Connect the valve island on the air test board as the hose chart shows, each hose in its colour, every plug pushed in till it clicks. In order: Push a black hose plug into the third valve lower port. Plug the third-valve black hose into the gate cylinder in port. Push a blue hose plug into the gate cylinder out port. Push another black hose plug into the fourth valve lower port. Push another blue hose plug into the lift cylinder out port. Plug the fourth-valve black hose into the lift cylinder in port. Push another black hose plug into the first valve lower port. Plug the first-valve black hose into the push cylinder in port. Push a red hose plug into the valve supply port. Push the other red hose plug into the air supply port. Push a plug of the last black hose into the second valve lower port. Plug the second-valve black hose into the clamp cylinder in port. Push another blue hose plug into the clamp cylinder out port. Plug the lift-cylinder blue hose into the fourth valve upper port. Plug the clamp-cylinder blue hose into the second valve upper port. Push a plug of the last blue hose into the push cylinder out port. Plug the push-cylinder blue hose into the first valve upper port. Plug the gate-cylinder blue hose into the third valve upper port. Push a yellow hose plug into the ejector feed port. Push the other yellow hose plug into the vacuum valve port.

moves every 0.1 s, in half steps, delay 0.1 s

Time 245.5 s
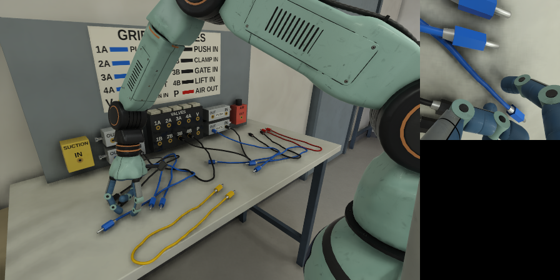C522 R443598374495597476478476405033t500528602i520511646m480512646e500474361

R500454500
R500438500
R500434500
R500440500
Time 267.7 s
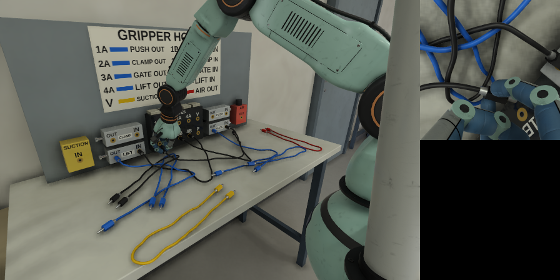C522 R454589448476593528438464570019t500528599i512503643m489504643e518471392

R500500500
hold
R501500502
R502494514
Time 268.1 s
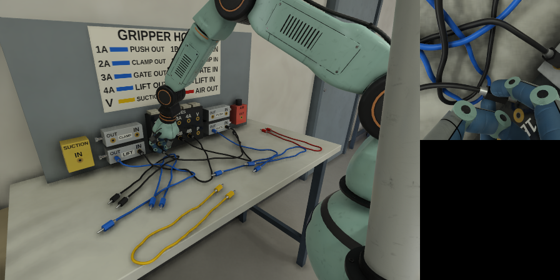C522 R453590449476593528439463570019t500528599i512503643m489504643e518472393

R506490525
R505494528
R502498527
R501500516
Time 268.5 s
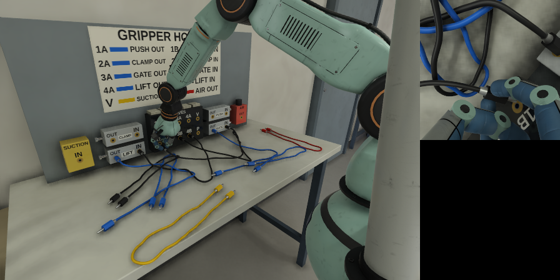C522 R454588453476593528439463570019t500528599i512503643m489504643e519472394

hold
hold
hold
hold
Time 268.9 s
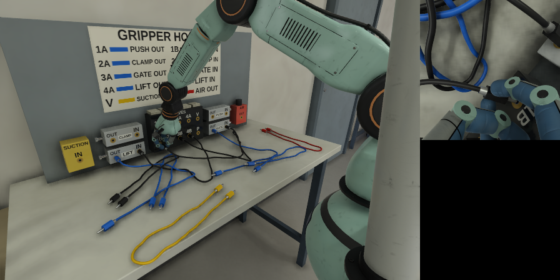C522 R454588455476593528439463570019t500528599i512503643m489504643e519473395

hold
hold
hold
hold
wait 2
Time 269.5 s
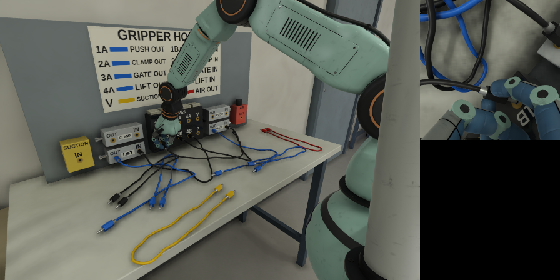C522 R454588455476593528439463570019t500528599i512503643m489504643e519473395

hold
hold
R499500504
R498502507
R498504507
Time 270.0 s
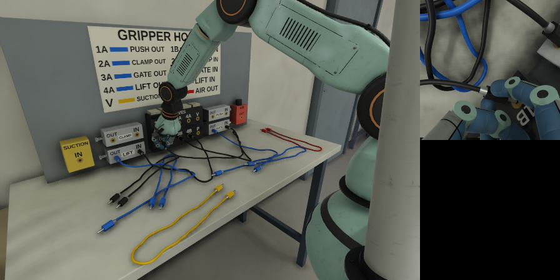C522 R454588456476593528439463570019t500528599i512503643m489504643e519473395

R497502505
R497502505
R499504504
R499504504
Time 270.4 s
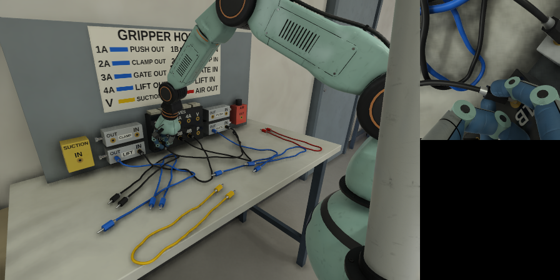C522 R453589457476593528439463570019t500528599i512503643m489504643e519474396

hold
R499502503
R499502504
R499502504
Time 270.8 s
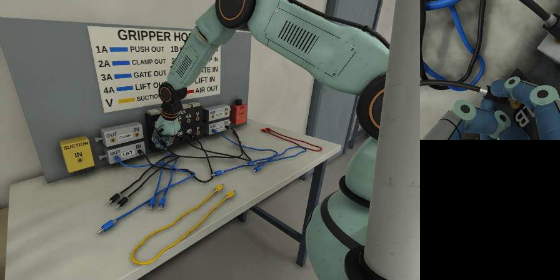C522 R453589458476593528439463570019t500528599i512503643m489504643e518475397

R500500500
hold
hold
hold
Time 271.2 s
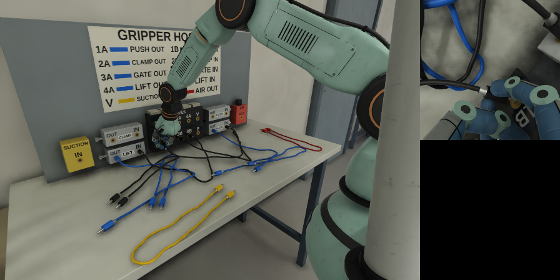C522 R453590458476593528439463570019t500528599i512502643m489504643e518475397

hold
hold
R497496499501502502500
R496492499504504505500
R496488499509504508500
